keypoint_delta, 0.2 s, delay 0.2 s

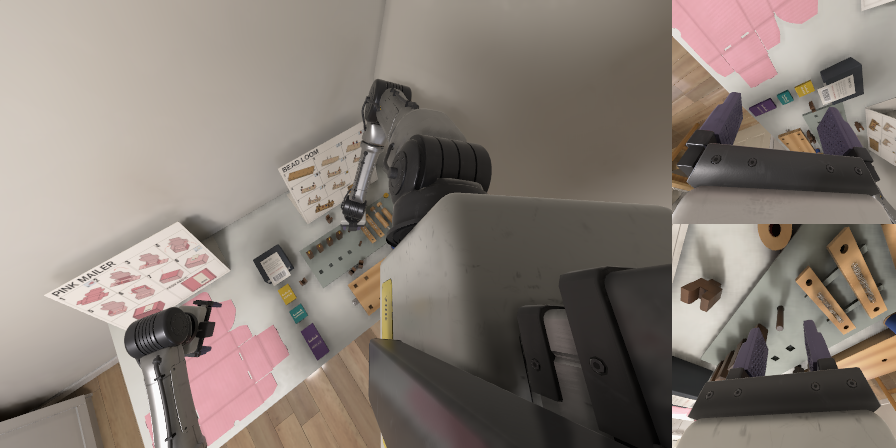R 65 879 337, 0 100 0, 100 0 -1, 46. L -337 645 -37, 0 100 0, 7 0 100, 94. Base. Head -86 69. Camera 973, 0 93 36, 100 0 0

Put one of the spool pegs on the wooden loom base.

R500507501523499499477499499 L500500500
